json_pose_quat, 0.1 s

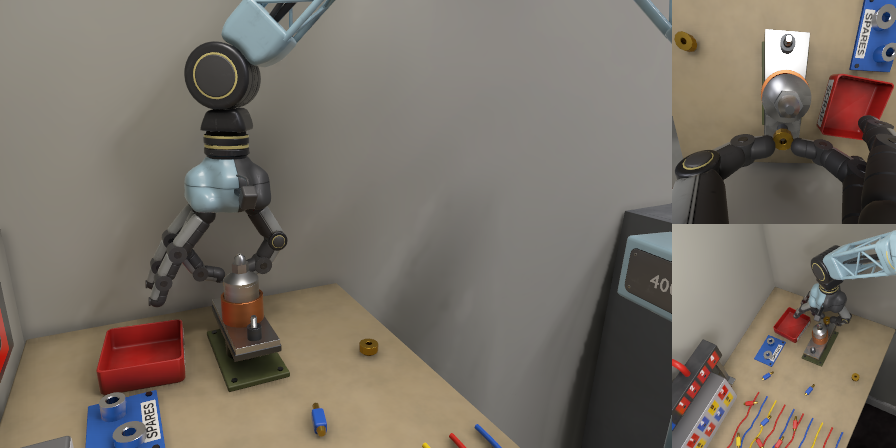R 644 -332 95, 3 1 -100, 99 17 3, 18, tips 0 -23 158, 30 103 172, 0 19 160, -30 103 172. Camera 666 325 368, -25 -92 -29, -97 26 0
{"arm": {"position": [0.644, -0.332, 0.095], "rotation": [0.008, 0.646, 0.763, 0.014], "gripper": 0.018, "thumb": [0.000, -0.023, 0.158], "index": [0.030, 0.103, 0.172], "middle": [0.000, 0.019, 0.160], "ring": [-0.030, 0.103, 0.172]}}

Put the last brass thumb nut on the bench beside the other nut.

{"arm": {"gripper": 0.003, "thumb": [0.000, -0.011, 0.152], "index": [0.030, 0.099, 0.174], "middle": [0.000, 0.001, 0.151], "ring": [-0.030, 0.099, 0.174]}}
